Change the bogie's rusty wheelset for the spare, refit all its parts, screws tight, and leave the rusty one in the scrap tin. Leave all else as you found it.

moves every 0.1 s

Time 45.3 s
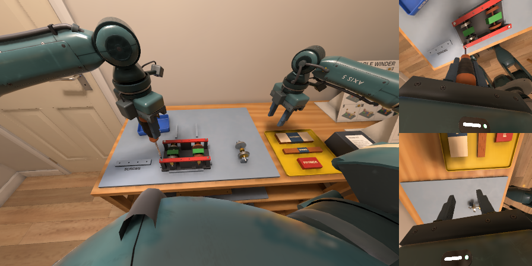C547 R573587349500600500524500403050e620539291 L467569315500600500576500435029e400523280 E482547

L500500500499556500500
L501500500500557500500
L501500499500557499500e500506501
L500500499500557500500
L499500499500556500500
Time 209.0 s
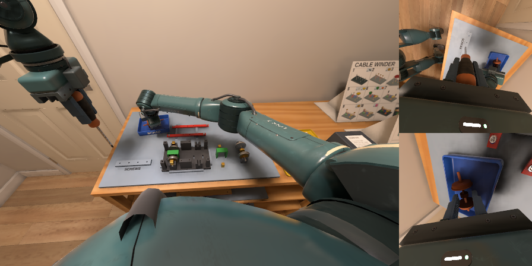C547 R442611373476586545541550424030e524558323 L427557319500600500485500599029e382513259 E482547

R509460484
R514454482499499499500
R520456483499497497500
R533472483498492494500
R546490481496486490500
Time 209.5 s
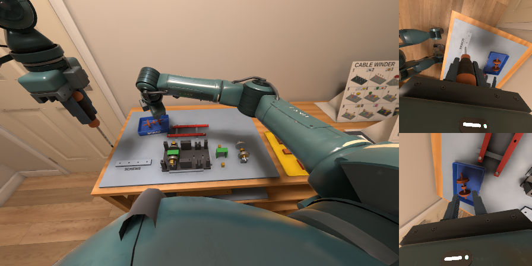C547 R454592364478589541550546427030e538549329 L427558319500600500485500599029e383513259 E482547

R553502481496484489500
R554506482496483489500
R554507481495483489500
R555506481495483490500
R555506481495483490500
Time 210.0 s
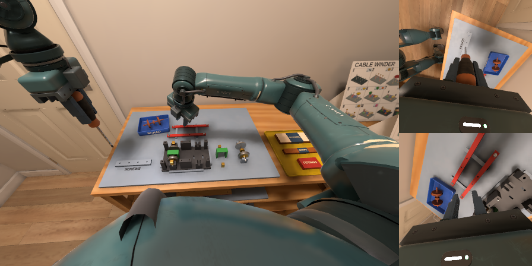C547 R484594354484594529578530445030e564548330 L427557319500600500485500599029e382513259 E482547

R555507481494482490500
R554507481494482491500
R555507481494482492500
R555506481493482492500
R555506481493482493500
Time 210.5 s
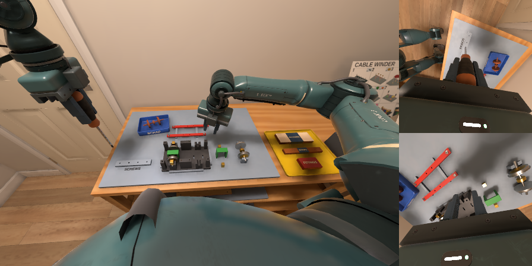C547 R513597343492599515595512472030e588546322 L427557319500600500485500599029e382513259 E482547

R554506481493482494500
R554505481493482494500
R554506482493482494500
R551507483493483495500
R536511488495488497500
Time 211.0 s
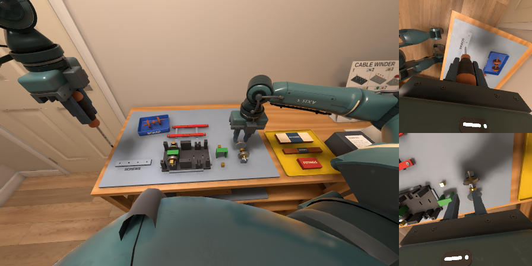C547 R541601334499600502600501504030e610544306 L427557319500600500485500599029e382513259 E482547

R518515493497494498500
R507511498
R502504500
R500501500
hold
hold
